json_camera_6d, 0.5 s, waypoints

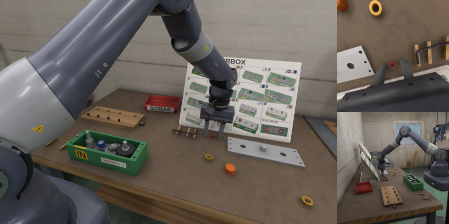R 169 86 647, -3 88 48, -96 -15 23, 40. Base. Camera 394, 2 -88 -48
{"arm": {"position": [0.169, 0.086, 0.647], "rotation": [-0.275, 0.456, -0.846, -0.961, -0.153, 0.229], "gripper": 0.040}, "base": [0.000, 0.000, 0.000]}

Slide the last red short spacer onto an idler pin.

{"arm": {"position": [0.169, 0.086, 0.647], "rotation": [-0.275, 0.457, -0.846, -0.961, -0.153, 0.230], "gripper": 0.000}, "base": [0.000, 0.000, 0.000]}
